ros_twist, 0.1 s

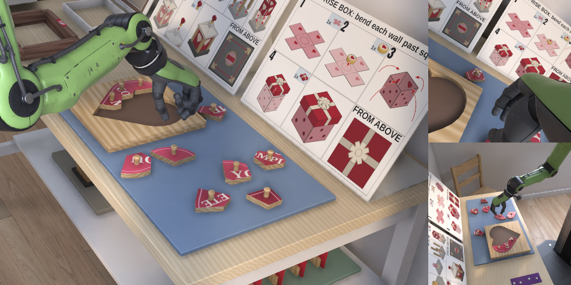R 440 -304 90, 3 0 -100, 90 -44 3, 20, tips 15 29 124, 24 64 126, 6 64 125, -10 40 66. Base. Camera -519 -1012 795, 71 45 -54, 58 -81 9

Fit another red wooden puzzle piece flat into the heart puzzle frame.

twist: {linear: {x: -0.042, y: -0.254, z: 0.024}, angular: {x: -0.03, y: -0.06, z: -0.70}}
gripper: {position: 0.020}
thumb: {thumb_x: 0.000, thumb_y: 0.000, thumb_z: 0.000}
index: {index_x: 0.000, index_y: 0.000, index_z: 0.000}
middle: {middle_x: 0.000, middle_y: 0.000, middle_z: 0.000}
ring: {ring_x: 0.000, ring_y: 0.000, ring_z: 0.000}
cmd_vel: {linear: {x: 0.000, y: 0.000}, angular: {z: 0.00}}
